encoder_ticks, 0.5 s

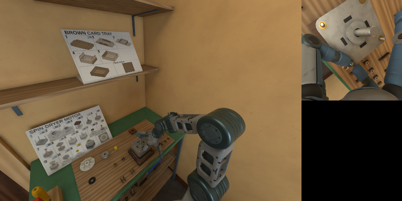R joints 66 -76 0 133 -10 25 72, 478 -38 100, 34 21 -92, 56 -83 1, 12, tips 0 -15 128, 109 0 150, 0 15 128, -111 0 148. Torso joints 583. Base. Camera 23 128 731, 80 -33 -50, -38 -93 0
2804,1179,2049,3558,1939,2332,2863,12,0,-15,128,109,0,150,0,15,128,-111,0,148,583,0,0,2048

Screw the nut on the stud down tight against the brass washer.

2815,1336,2296,3253,1599,2648,2213,12,0,-16,128,124,0,138,0,16,128,-123,0,138,584,0,0,2048
